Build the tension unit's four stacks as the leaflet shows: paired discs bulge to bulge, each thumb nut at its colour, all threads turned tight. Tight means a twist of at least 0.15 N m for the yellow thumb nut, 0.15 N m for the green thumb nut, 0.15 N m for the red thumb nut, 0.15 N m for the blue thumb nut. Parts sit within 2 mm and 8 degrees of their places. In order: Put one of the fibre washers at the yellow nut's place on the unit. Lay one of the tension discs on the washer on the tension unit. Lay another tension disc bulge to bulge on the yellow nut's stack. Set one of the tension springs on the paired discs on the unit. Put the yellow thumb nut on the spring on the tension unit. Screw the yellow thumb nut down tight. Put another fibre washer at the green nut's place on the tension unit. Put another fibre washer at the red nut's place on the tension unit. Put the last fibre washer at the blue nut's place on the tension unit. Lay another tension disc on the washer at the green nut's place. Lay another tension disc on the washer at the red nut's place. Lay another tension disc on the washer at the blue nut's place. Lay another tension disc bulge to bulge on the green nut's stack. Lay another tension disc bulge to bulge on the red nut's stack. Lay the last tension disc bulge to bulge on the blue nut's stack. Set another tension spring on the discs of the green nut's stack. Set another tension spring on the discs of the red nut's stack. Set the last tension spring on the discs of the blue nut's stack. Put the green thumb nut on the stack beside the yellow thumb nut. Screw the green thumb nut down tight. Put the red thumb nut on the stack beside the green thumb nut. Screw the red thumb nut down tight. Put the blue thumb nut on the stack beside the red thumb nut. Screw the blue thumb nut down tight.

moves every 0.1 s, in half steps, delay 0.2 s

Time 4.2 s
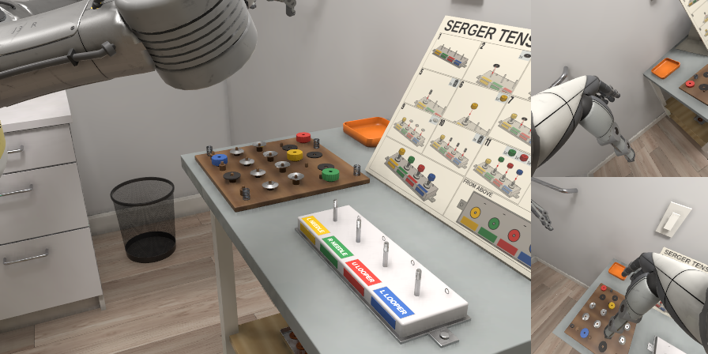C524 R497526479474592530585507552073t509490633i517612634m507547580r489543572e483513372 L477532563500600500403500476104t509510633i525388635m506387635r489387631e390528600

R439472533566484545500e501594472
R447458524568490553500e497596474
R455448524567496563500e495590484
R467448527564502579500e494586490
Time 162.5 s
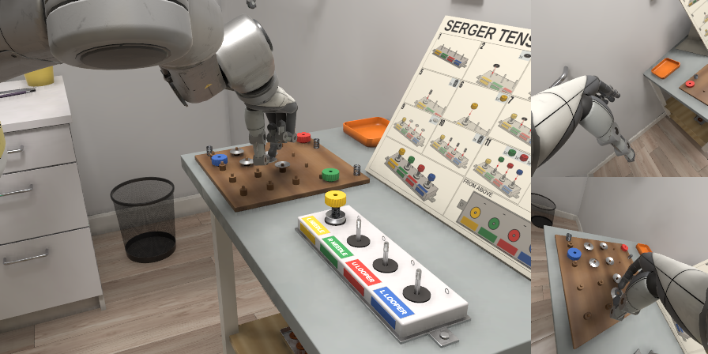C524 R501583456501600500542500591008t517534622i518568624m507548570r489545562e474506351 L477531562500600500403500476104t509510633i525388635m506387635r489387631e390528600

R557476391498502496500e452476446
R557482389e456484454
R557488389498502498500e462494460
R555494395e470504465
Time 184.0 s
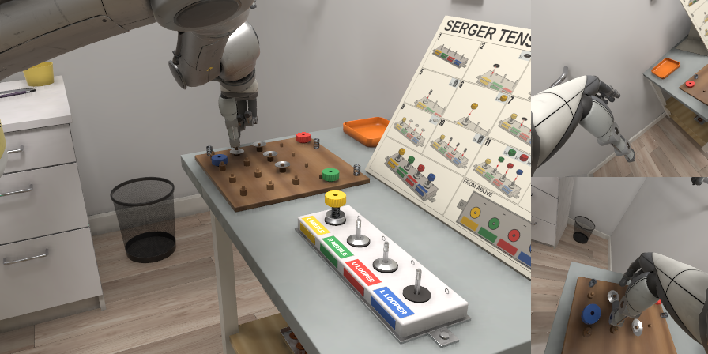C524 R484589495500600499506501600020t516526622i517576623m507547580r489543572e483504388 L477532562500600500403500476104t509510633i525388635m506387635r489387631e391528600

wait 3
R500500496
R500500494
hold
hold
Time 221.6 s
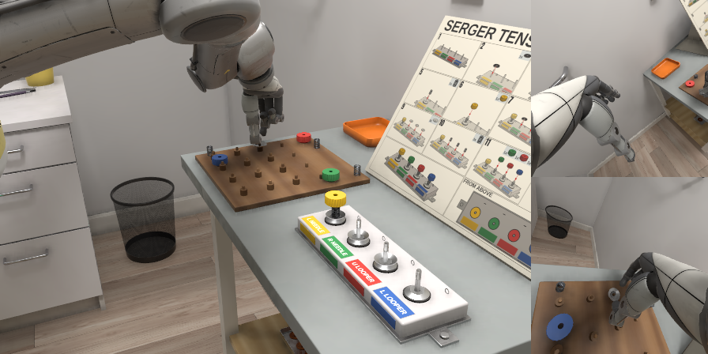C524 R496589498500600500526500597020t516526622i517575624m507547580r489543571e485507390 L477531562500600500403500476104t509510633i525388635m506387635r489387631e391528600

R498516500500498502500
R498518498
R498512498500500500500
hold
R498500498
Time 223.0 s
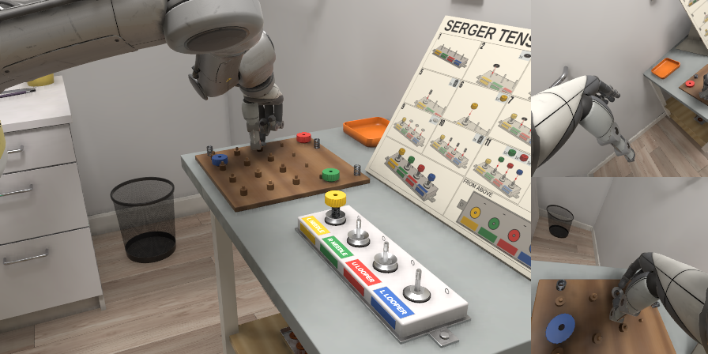C524 R496592499500600500525500597011t517532622i518570624m507547580r489543571e485510391 L477532563500600500403500476104t509510633i525388635m506387635r489387631e391528600

Rt500505498i501496497m500500496r500500497
Rt500504499i501496498
R498500498t500505499i500496499m500500497r500500497
Rt500505499m500500497r500500497
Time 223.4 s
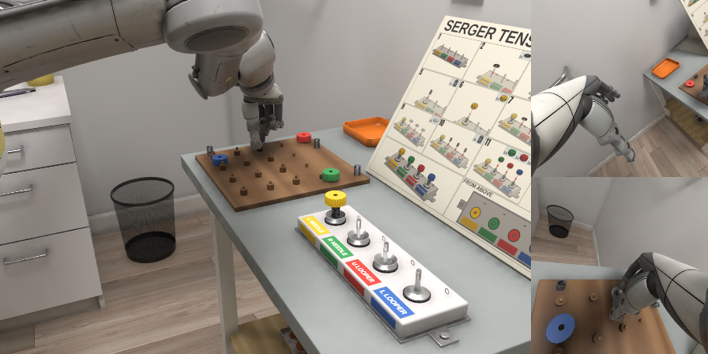C524 R496592499500600500525500597008t517533622i518568623m507547577r489544569e485510391 L477531562500600500403500476104t509510633i525388635m506387635r489387631e391528600

R498494498t500505499m500500497r500500497
R498486498t500505499m500500497r500500497
R498478498i501496499m500500497r500501497
R500472494e492470504
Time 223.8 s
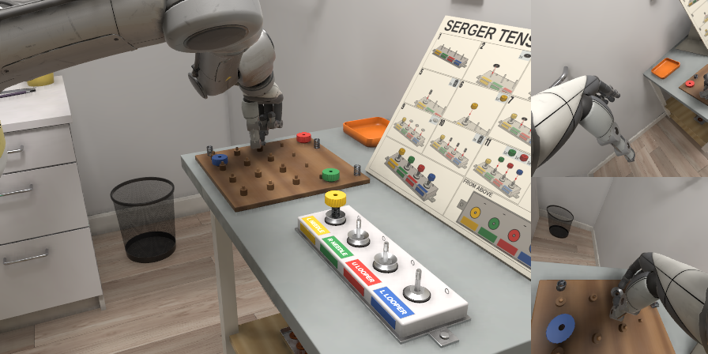C524 R495592499500600500525500597008t517534622i518568623m507547573r489544566e485510391 L477532562500600500403500476104t509510633i525388635m506387635r489387631e391528600

R505470478i501495499m500501497r500501498e491470488
R512470457e491474468
R523476435e488476448
R530482415e483474435
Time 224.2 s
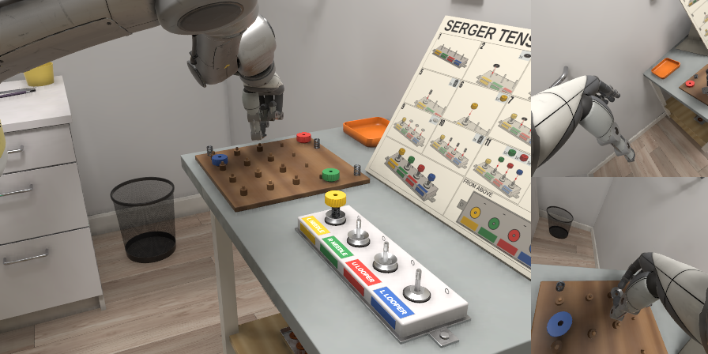C524 R496586497500600500525500597008t517534622i518568624m507548570r489545563e484505390 L477532563500600500403500476104t509510633i525388635m506387635r489387631e391528600

R536486398
R539484386500498500500
R543484380
R543484378
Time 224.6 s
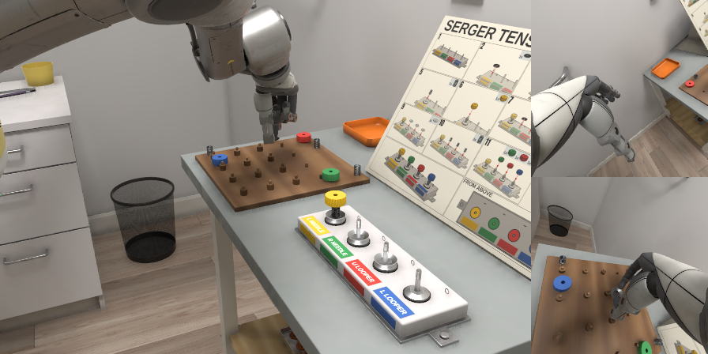C524 R502583482500600500525500597008t517534622i518568624m507549569r489545562e481500376 L477532562500600500403500476104t509510633i525388635m506387635r489387631e391528600

R543484380
R543484380498498502500e466506421
R545486378e465512425
R545486378e465518429
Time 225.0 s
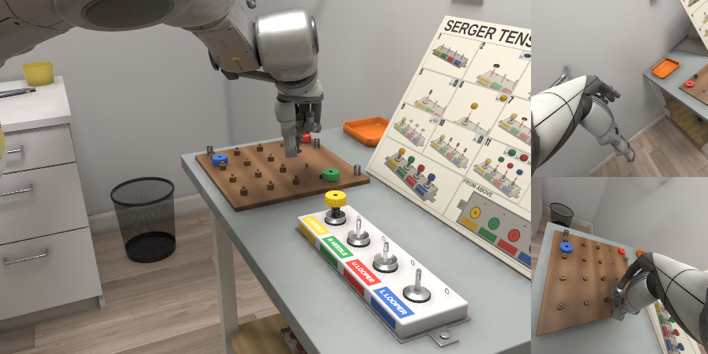C524 R512580454500600501524499597008t517534622i518568624m507549569r489545562e473498356 L477531562500600500403500476104t509510633i525388635m506387635r489387631e390528600

R545492378e467524435
R545494378e469524443
R545496378498498500500e472524451
R543496378e474522459
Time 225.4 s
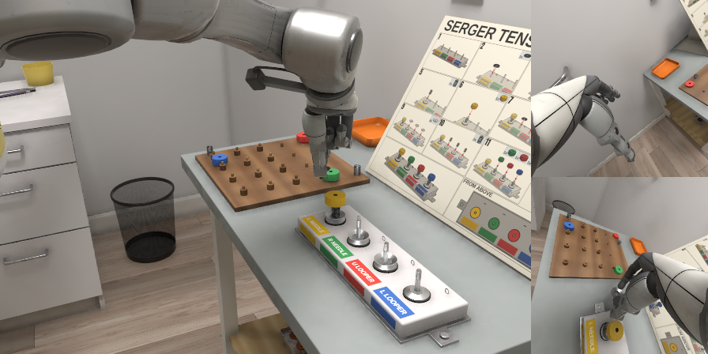C524 R521578430500600501524499597008t517534622i518568624m507549569r489545562e465501341 L477531562500600500403500476104t509510633i525388635m506387635r489387631e390528600

R543498380e479522467
R543500380e485522475
R543498382e489520480
R541498386498498500500e495518488
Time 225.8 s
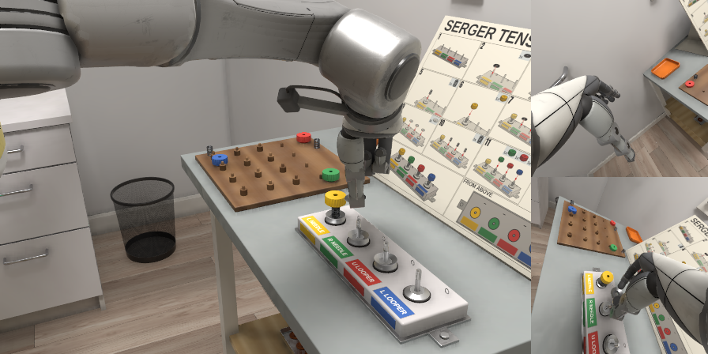C524 R529578408500600501523499597008t517534622i518568624m507549569r489545562e459506331 L477531562500600500403500476104t509510633i525388635m506387635r489387631e390528600

R538498398e502516496
R530500415e506516500
R523504435e508514504
R516508451
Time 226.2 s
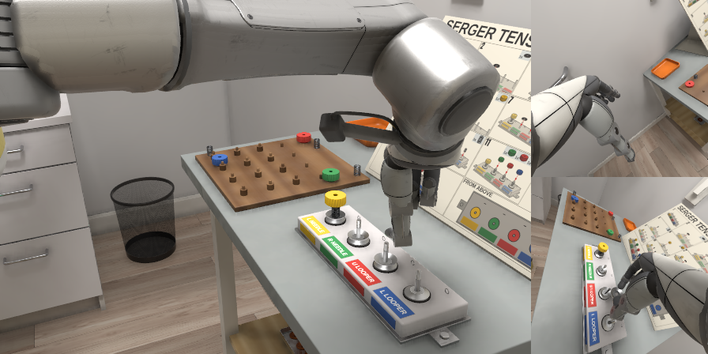C524 R539577383500600500522500598008t517534622i518568624m507549569r489545562e457509327 L477531562500600500403500476104t509510633i525388635m506387635r489387631e390528600

R509512472
R504514490
R500510500
R498504502
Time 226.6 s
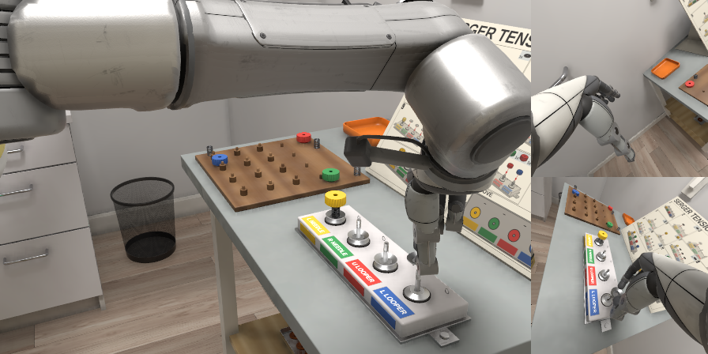C524 R542580374499600500522500598008t517534622i518568624m507549569r489545562e457512327 L477531562500600500403500476104t509510633i525388635m506387635r489387631e390528600

hold
hold
hold
hold
hold
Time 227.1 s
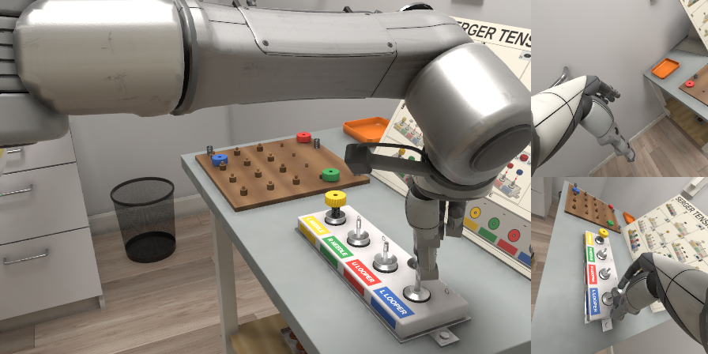C524 R542581374500600500522500598008t517534622i518568624m507549569r489545562e458513327 L477531562500600500403500476104t509510633i525388635m506387635r489387631e390528600

R498496502
hold
R496498502
hold
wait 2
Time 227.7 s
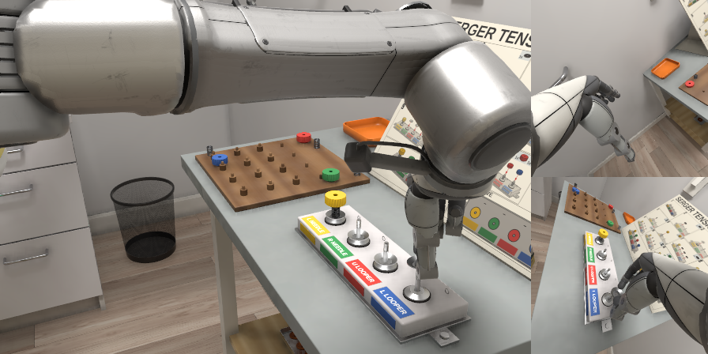C524 R542581374500600500522500598008t517534622i518568624m507549569r489545562e458512327 L477531562500600500403500476104t509510633i525388635m506387635r489387631e390528600

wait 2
R496500500504498490500
R494504500507498482500
R494504498
R498504498504500494500
R500506502
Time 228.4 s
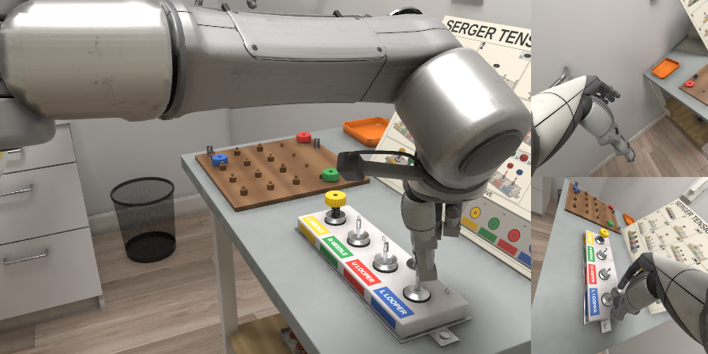C524 R542582374506600502521497598008t517534622i518568624m507549569r489545562e455513325 L478531562500600500403500476104t509510633i525388635m506387635r489387631e391528600

R498508502
R496508500
R496510500
R496510500
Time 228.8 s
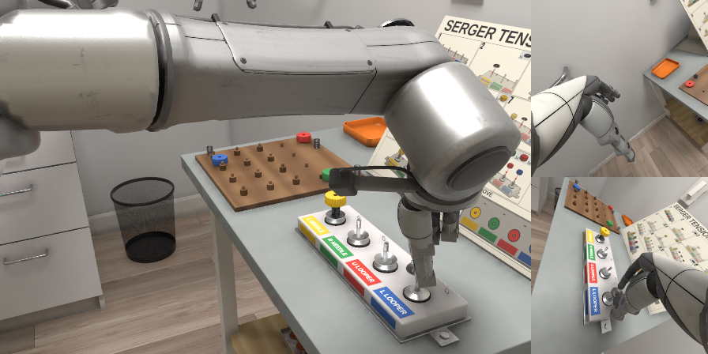C524 R542583374508600503521495598008t517534622i518568624m507549569r489545562e454514324 L477531562500600500403500476104t509510633i525388635m506387635r489387631e391528600

R498508500
R498506500
R500506500
R500506500
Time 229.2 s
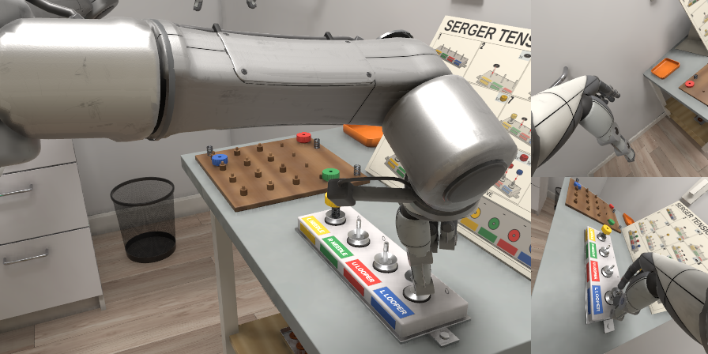C524 R542585374508600503521495598008t517534622i518568624m507549569r489545562e454514324 L477531562500600500403500476104t509510633i525388635m506387635r489387631e391528600

R500508500
R498510500
R498510500
R498506500
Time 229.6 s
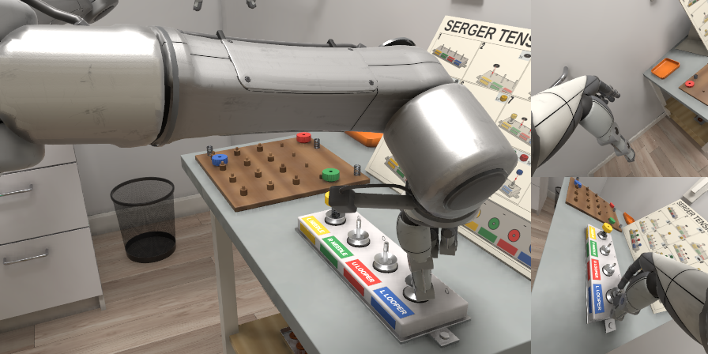C524 R542587374508600504521495598008t517534622i518568624m507549569r489545562e455515324 L477531562500600500403500476104t509510633i525388635m506387635r489387631e390528600

hold
hold
Rt500505499r500501500
Rt500502499i500498498m500499503r500500502
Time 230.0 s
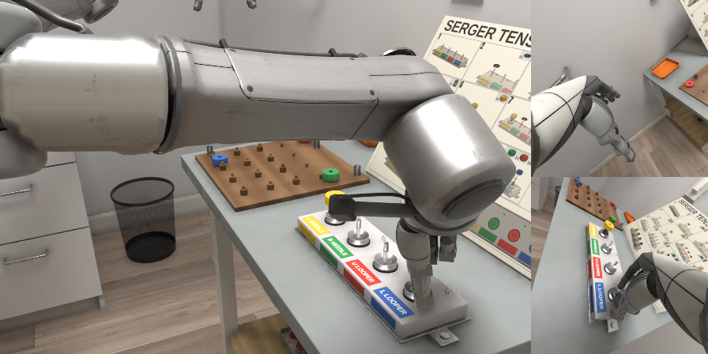C524 R542589374508600503521495598008t517534622i518568624m507549569r489545562e455516324 L477531562500600500403500476104t509510633i525388635m506387635r489387631e391528600

Rt499496500i499504499m500499507r500499506
Rt499492500i499507500m500498509r500498507
Rt499492500i499508500m500500508r500499506
Rr500500504
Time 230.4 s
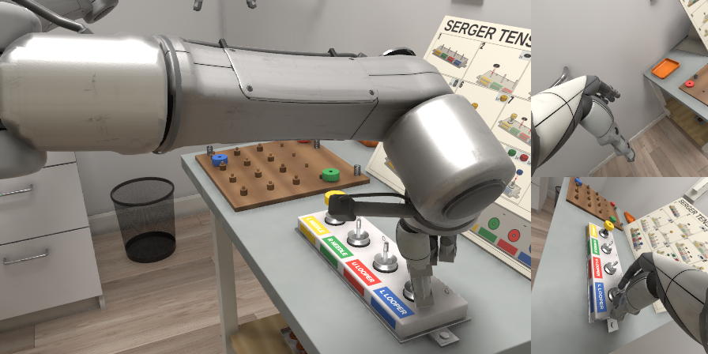C524 R542589374508600503521495598008t517533622i518568623m507547573r489545565e455516324 L477531562500600500403500476104t509510633i525388635m506387635r489387631e391528600

Ri500502500r500500502
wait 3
R498494502
R498480500
R498464500e500486504
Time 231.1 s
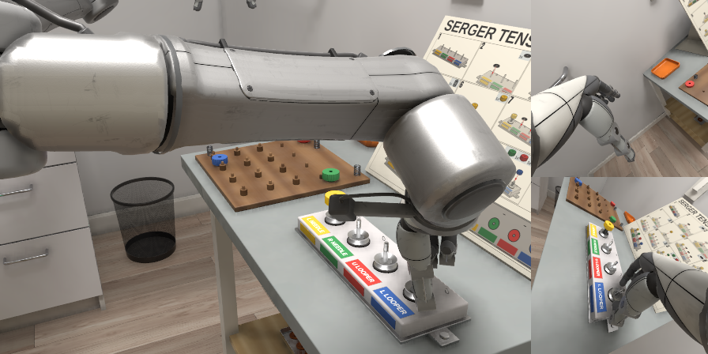C524 R542589374508600503521495598020t516525622i517576623m507547580r489543571e455516324 L477531562500600500403500476104t509510633i525388635m506387635r489387631e390528600

R496450502e498478504
R496446508498502500500
R497456532498506502500
R497470562500510502500
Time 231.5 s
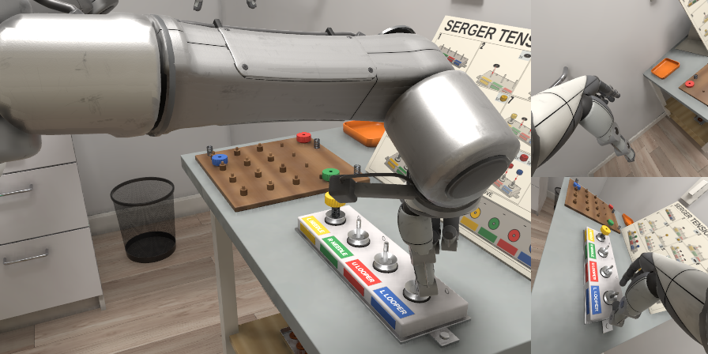C524 R542583374508600504521495598020t516525622i517576623m507547580r489543571e454513324 L477531562500600500403500476104t509510633i525388635m506387635r489387631e390528600

R496486592500514502500
R495494610500518502500e527482533
R493500624500518502500e536478544
R494500626500518502500e540476552
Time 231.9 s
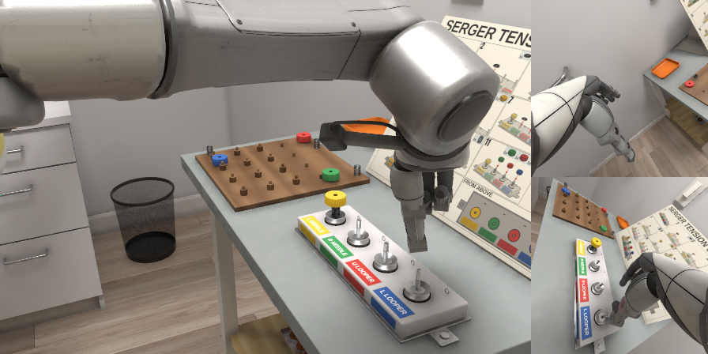C524 R542577385507600502527496596020t516525622i517576623m507547580r489543571e455510326 L477531562500600500403500476104t509510633i525388635m506387635r489387631e390528600

R492502628500520502500e543474560
R494504628500520502500e545474570
R494508628500520502500e548476580
R494512628500520502500e548476588
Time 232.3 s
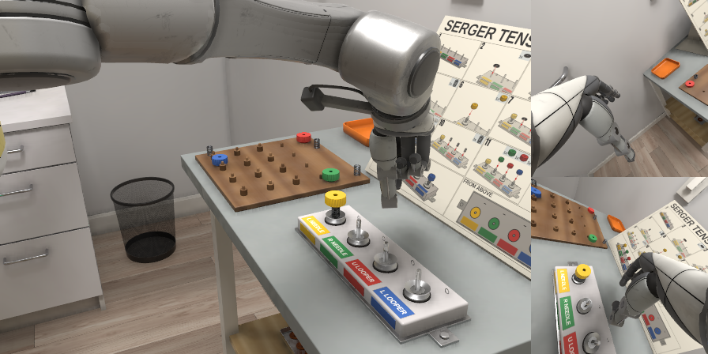C524 R541577411505600501540497592020t516525622i517576623m507547580r489543571e463504335 L477531562500600500403500476104t509510633i525388635m506387635r489387631e390528600

R494518628502518502500e548480596
R494522626502518502500
R495524616500518502500
R495522604500516500500
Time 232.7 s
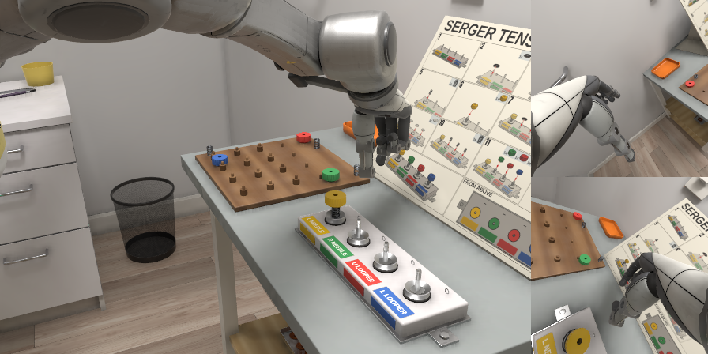C524 R540580437502600500552499585020t516525622i517576623m507547580r489543571e472499352 L477531562500600500403500476104t509510633i525388635m506387635r489387631e391528600

R496520584500514500500
R497520566502512500500e523518559
R500520540502508500500
R499520520
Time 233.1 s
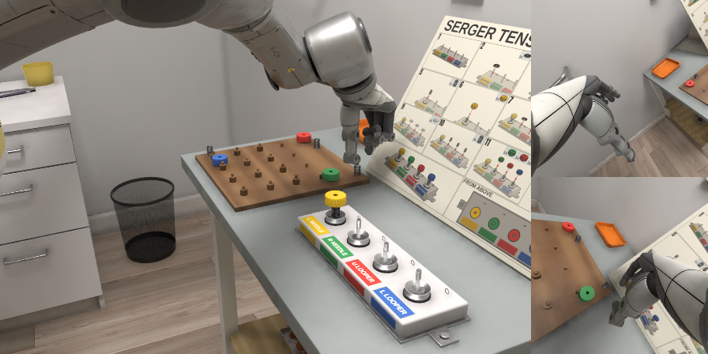C524 R539584459500600499561500579020t516525622i517576623m507547580r489543571e479500370 L477532563500600500403500476104t509510633i525388635m506387635r489387631e390528600

R498514506
hold
hold
hold
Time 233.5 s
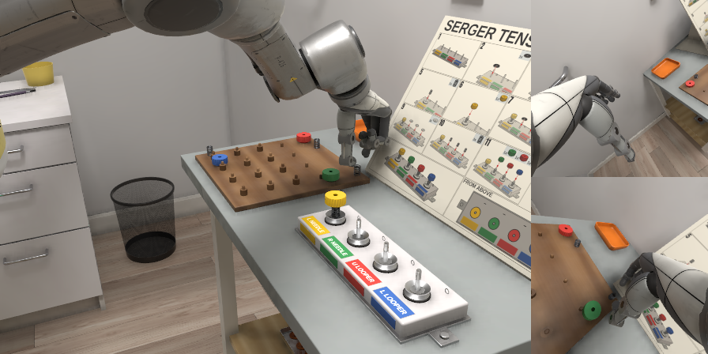C524 R539588465500600500564500577020t516525622i517576623m507547580r489543571e481502375 L477532563500600500403500476104t509510633i525388635m506387635r489387631e390528600

hold
R498500496500502500500
R498500494
hold
hold
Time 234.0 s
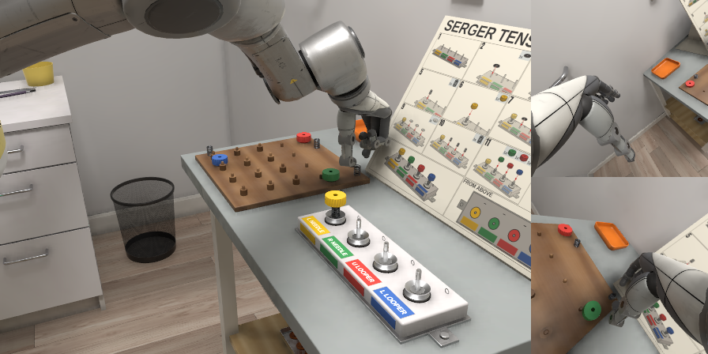C524 R539589465500600500565500576020t516525622i517576623m507547580r489543571e481503375 L477532563500600500403500476104t509510633i525388635m506387635r489387631e390528600

hold
R498510498t500504500i500497500
R498522498t501505500i500495500
R498526498500498500500t501505500
R500518498i500497499m500500499
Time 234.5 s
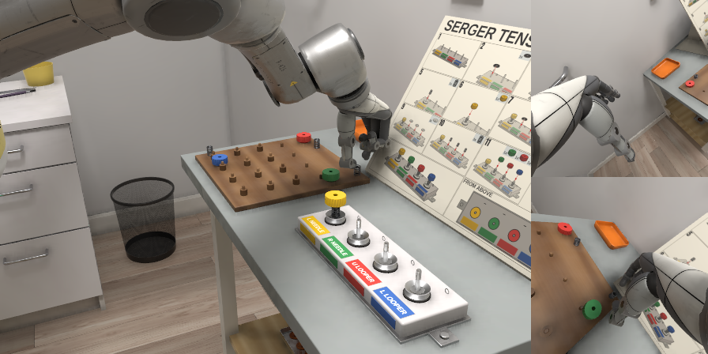C524 R539589465500600500565500576019t516526622i517575623m507547580r489543571e481503374 L477531562500600500403500476104t509510633i525388635m506387635r489387631e390528600

R498510498t500508498i501492497m500500497r500500497
Rt500502500i500498500m499500500r501500500
Rt500499500i500501501r500500501
Rm500500502
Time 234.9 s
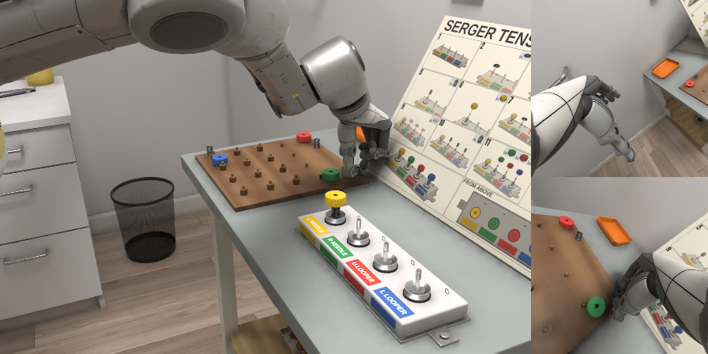C524 R539594465500600500564500577007t517534621i518568622m507547578r489543570e482506375 L477532562500600500403500476104t509510633i525388635m506387635r489387631e390528600

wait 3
Rt500503500i500497500
Rt500504500i500496500
Ri500496500
Rt501504500i501495500
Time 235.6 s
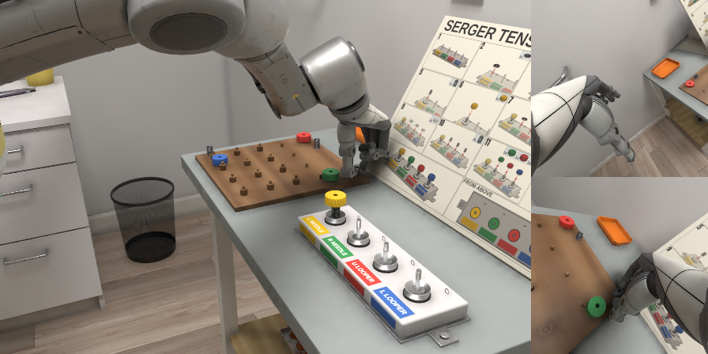C524 R539594465500600500564500577010t517532622i518570623m507547580r489543572e482506374 L477531562500600500403500476104t509510633i525388635m506387635r489387631e390528600

Rt501504500i501495500
R498500498t501504500i501495500
Rt500504500i500495500
Rt500501500i500498499m500500499r500500499
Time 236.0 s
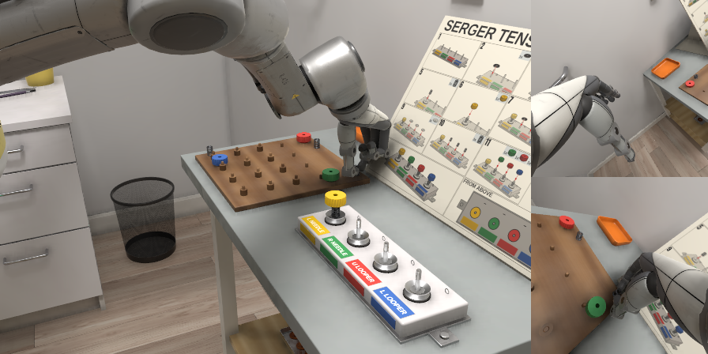C524 R539594465500600500564500577002t517537622i519564624m507547580r489543572e482506374 L477531562500600500403500476104t509510633i525388635m506387635r489387631e390528600

Rt500502499i500498498m500500497r500500497
Rt501504499i501496498m500500496
Rr500500497
Rm500500497r500500497
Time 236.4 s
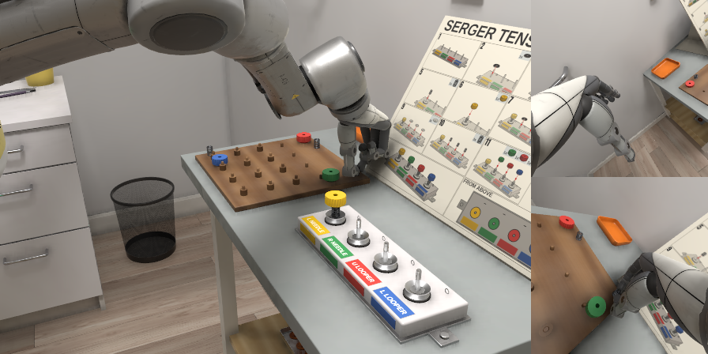C524 R539594465500600500564500577001t518538622i519563624m507547579r489544570e482506374 L477531562500600500403500476104t509510633i525388635m506387635r489387631e390528600

Rt500504499m500500497r500500497
Rt500503499m500500497r500501497
Rt500503499
R498494498t500503499r500501500
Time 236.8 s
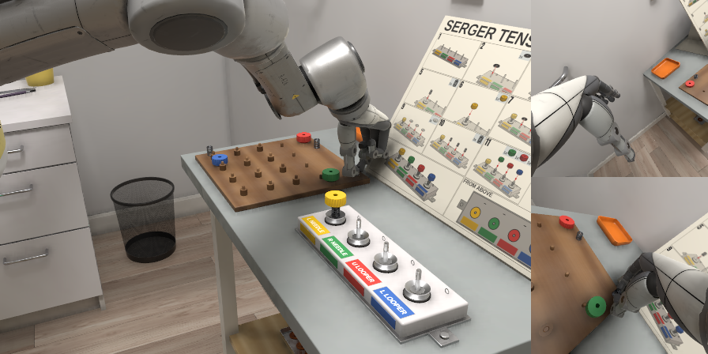C524 R539594465500600500564500577000t518538622i519562624m507547575r489544566e482506374 L477531562500600500403500476104t509510633i525388635m506387635r489387631e390528600

R498488498t500503499
R498480498
R498476498t500501500
R498470492t500499501i499501501m500500507r500499506
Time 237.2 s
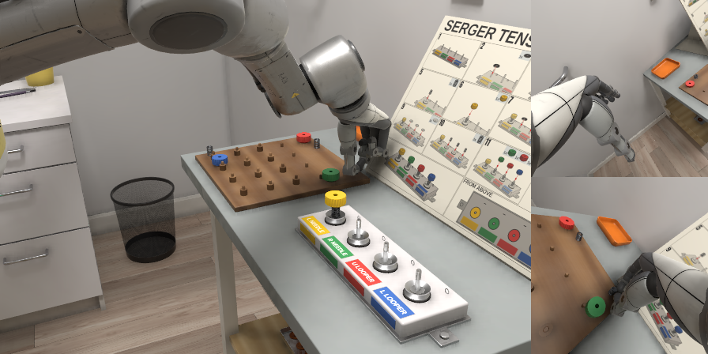C524 R539593465500600500564500577000t518540622i520560623m507547573r489545565e482506374 L477532562500600500403500476104t509510633i525388635m506387635r489387631e390528600

R495462480t500502501i499498501e490472492
R492460460t500503501i500497501e483468473
R489462434t501504500i501496500e476472451
R486468409500502500500t500501499i500499499e469478431
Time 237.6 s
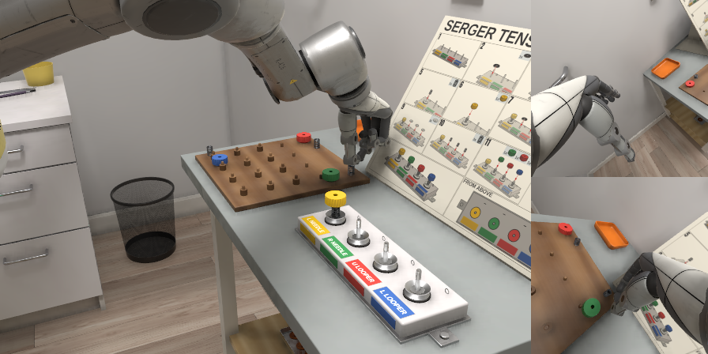C524 R539587463500600500564500577000t518541622i519559623m507547578r489544570e481502373 L477532563500600500403500476104t509510633i525388635m506387635r489387631e390528600

R486478421t501505498i501495498m500500498r500500498e474484445
R492488458t500503499i500497499m500500496r500500497
Rr500500497
Rt500503499m500500497r500500497
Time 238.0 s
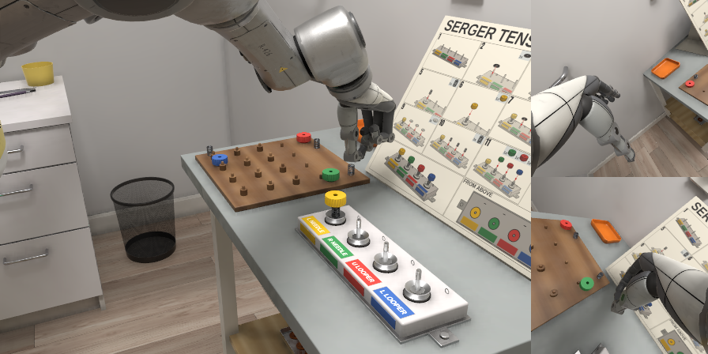C524 R537581450501600500565499576000t518543622i520557624m507547580r489544571e474496360 L477532562500600500403500476104t509510633i525388635m506387635r489387631e390528600

Rm500500498r500501497
hold
Rt500503499
R499502512500494500500t500500499i500501499m499500500r500500501
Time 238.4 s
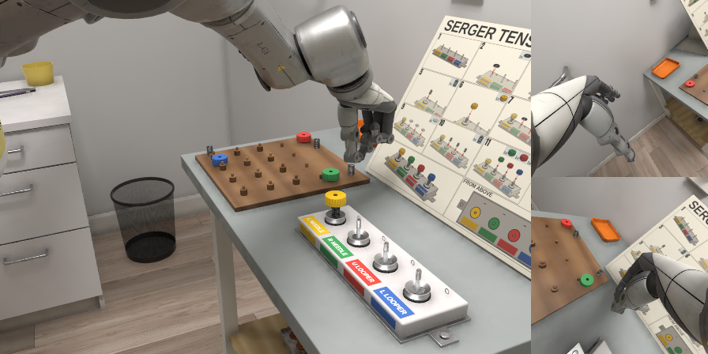C524 R537581448500600500565500576000t519544622i519557624m507547575r489544566e474496360 L477532563500600500403500476104t509510633i525388635m506387635r489387631e390528600

R497508528500488500500t499493500i499508500m499500502r500499504
R498514548500480500500t498488500i498513500m500500505r500499505
R497518562500474500500t498489500m500499504r500499504
R499520566500472500500t499493500m500500502
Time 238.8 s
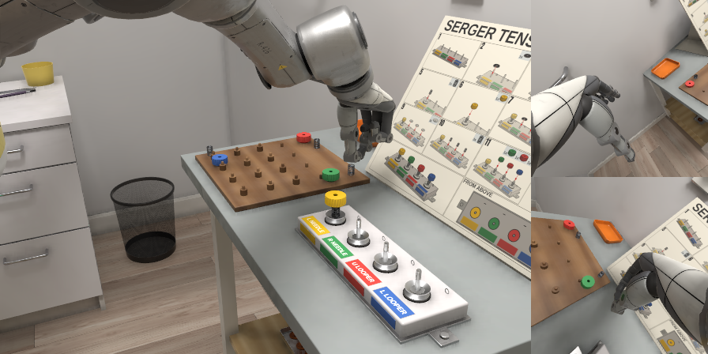C524 R537581449500600500563500578000t518543622i519558623m507547575r489545566e475496362 L477531562500600500403500476104t509510633i525388635m506387635r489387631e390528600

R499520560500474500500i500502500m500500502
R498520540502482500500
R497520520502490500500m500500501
R498512506
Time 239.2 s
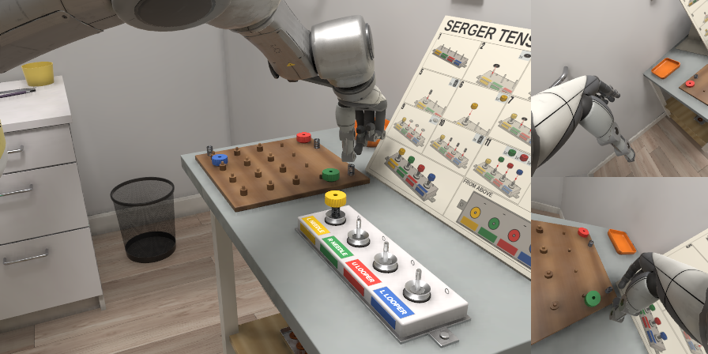C524 R537586463500600499546501589011t517531622i518570624m507547579r489543571e480502372 L477532563500600500403500476104t509510633i525388635m506387635r489387631e390528600

R498504500500498498500e502502510
R498500498
hold
hold
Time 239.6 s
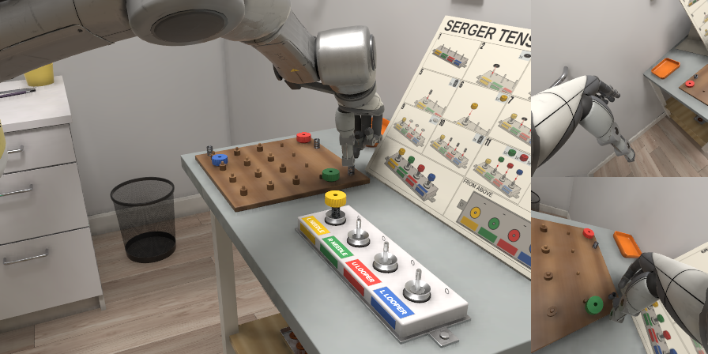C524 R537589466500600500542500591012t516531622i518570624m507547580r489543571e482504375 L477531562500600500403500476104t509510633i525388635m506387635r489387631e390528600

hold
R498510498
R496520500
R496524500
R498518498
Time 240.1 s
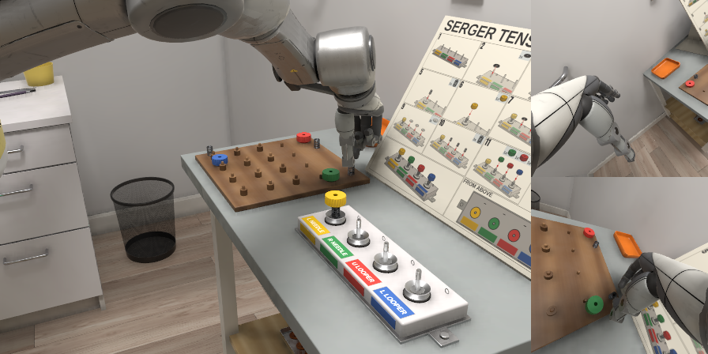C524 R537589466500600500541500591012t516531622i518570624m507547580r489543571e482504375 L477531562500600500403500476104t509510633i525388635m506387635r489387631e390528600

R498510498
R498504498
hold
hold
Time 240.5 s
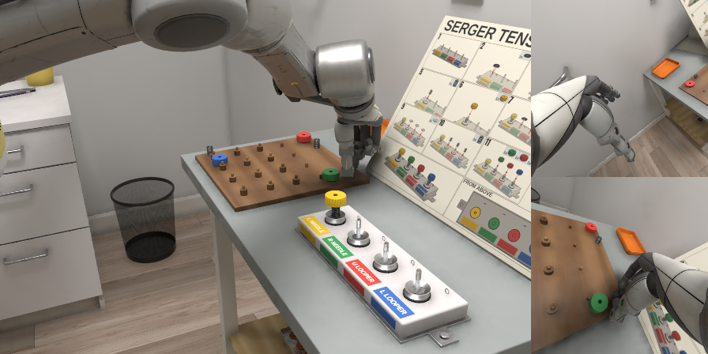C524 R537594466500600500542500591012t516531622i518570624m507547580r489543571e483506376 L477532562500600500403500476104t509510633i525388635m506387635r489387631e390528600

hold
R496498496t500503500i500496500
Rt501504500i501495500
Rt501504500i501495500
R496498498t501504500i501495500
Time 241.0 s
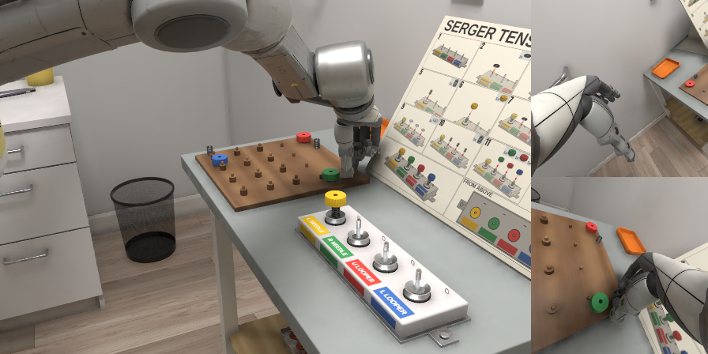C524 R537594466500600500541500591009t517532622i518568624m507547580r489543571e483506376 L477532562500600500403500476104t509510633i525388635m506387635r489387631e390528600

Rt501504500i500495500
Rt501504500i500495500
Rt500501500i500499499
Rt500502499i500497498m500500499
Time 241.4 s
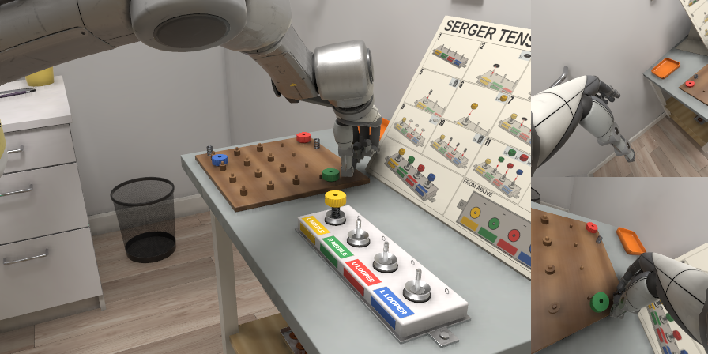C524 R536594466500600500541500591002t517537622i519563624m507547580r489543571e482506375 L477532562500600500403500476104t509510633i525388635m506387635r489387631e390528600

Rt500504498i501495497m500500497r500500497
Rt500504499m500500496
Rt500504499r500500497
R498492498t500504499m500500497r500500497
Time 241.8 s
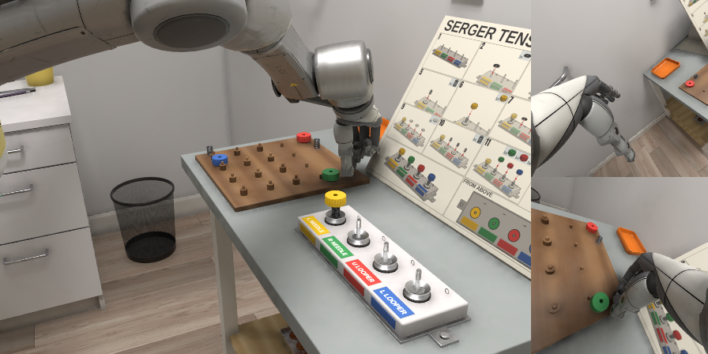C524 R536594466500600500541500591001t518537622i519562623m507547578r489543569e482506375 L477532562500600500403500476104t509510633i525388635m506387635r489387631e390528600

R498484498t500504499m500500497r500500497
R498476498t500504499m500500497r500500497
R496474496t500504499m500500497r500501497
R495466486
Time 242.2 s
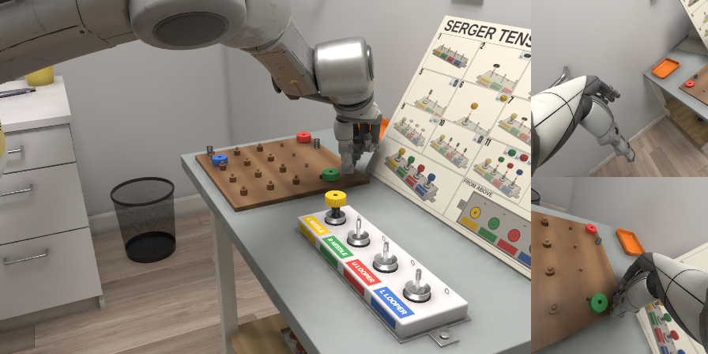C524 R536592466500600500542500591001t518537622i519562623m507547574r489544565e482506375 L477532562500600500403500476104t509510633i525388635m506387635r489387631e390528600

R495460470t500504499m500501497r500501498e489484476
R494460444500502502500e482482455
R490464420e475486435
R489468396e468490419
